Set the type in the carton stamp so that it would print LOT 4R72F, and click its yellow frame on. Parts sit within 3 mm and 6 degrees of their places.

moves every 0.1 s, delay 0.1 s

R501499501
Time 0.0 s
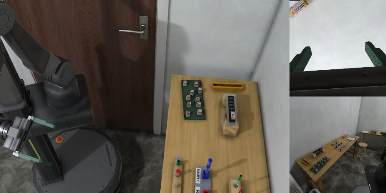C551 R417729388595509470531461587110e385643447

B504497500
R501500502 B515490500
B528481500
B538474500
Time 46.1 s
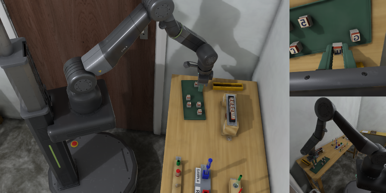C551 R568804513500600500519500598019e508674507

R501476498500519500500
R503476497500519500500
R505477495500519500500
R507478493500519500500
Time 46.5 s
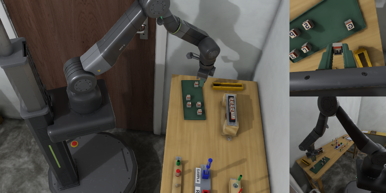C551 R569795512500600500543500590019e505670505

R509480491500519500500
R511482490499519500500
R514485488499519500500
R515487487500519500500
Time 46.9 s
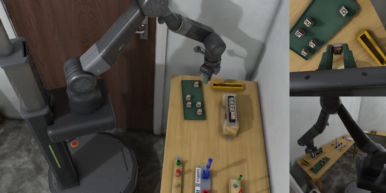C551 R575787508500600499569500572019e504668501

R516490485500519500500
R517492485500518500500
R517495485500518500500
R517496485500519499500
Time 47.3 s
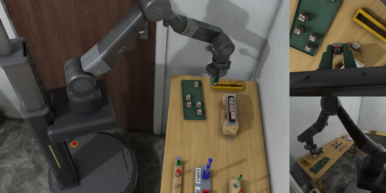C551 R581783502500600500585500553019e506669499

R517498485500519499500
R518499485500519500500
R518499485500519500500
R518499484500519500500
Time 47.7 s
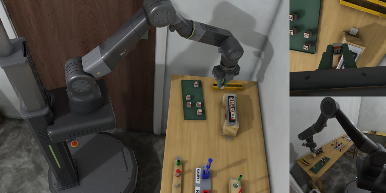C551 R590783495500600500597500523019e512674494

R517499484500519500500
R517500485500519500500
R515502487500517499500
R512504489500514499500
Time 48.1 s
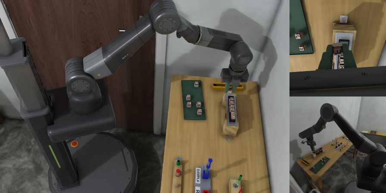C551 R597783489500600500600500499019e516678492

R507503493500508500500
R502501498500503500500
hold
hold
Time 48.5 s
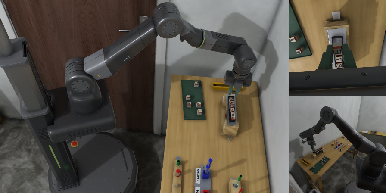C551 R600785487500600500599500488019e518681490

R499499500
hold
R499501500
R499504500
R499507500
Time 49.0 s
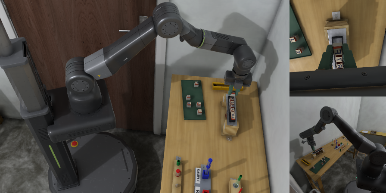C551 R600785487500600500599500489019e518682490

R499508500
R498508500
R498508500
R499507500
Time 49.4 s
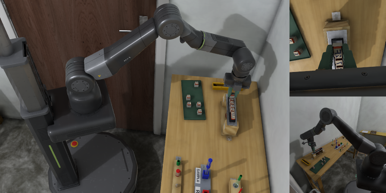C551 R600789487500600500599500489019e519683490

R499506500
R499505500
R499505500
R499503500
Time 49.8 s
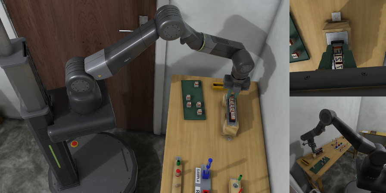C551 R600792487500600500599500489019e521685491

hold
hold
R499500500500500500510
hold
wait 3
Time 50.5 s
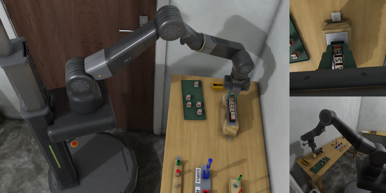C551 R600792487500600500599500489028e521685491

hold
R499493501500501500503
R499483501500502499500
R499480505500506498500
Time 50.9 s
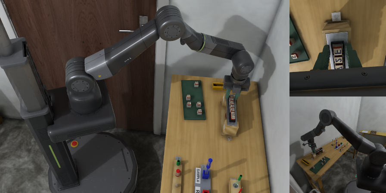C551 R600791487500600500599500488032e520683491

R499485510501512496500
R500491515502517495511
R500494517503518494500
R499497518503518494500
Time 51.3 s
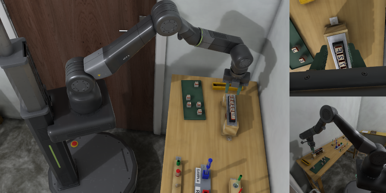C551 R600785492506600502595495469043e516679493

R499499518503518494500
R500500518504518495508
R500500518504518495500
R499501518505518495500
